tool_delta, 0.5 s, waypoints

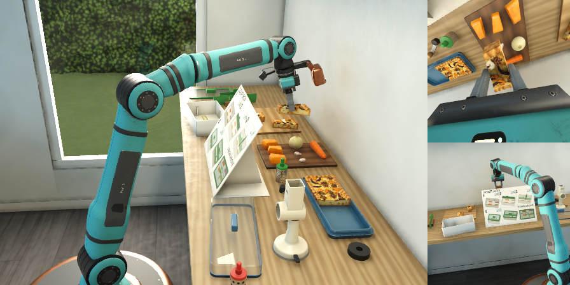R 298 533 1452, 24 97 -1, 6 0 100, 40. Base. Camera 761, 0 43 90, 100 -1 0

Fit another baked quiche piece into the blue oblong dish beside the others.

R443283558501500502498 B500500500
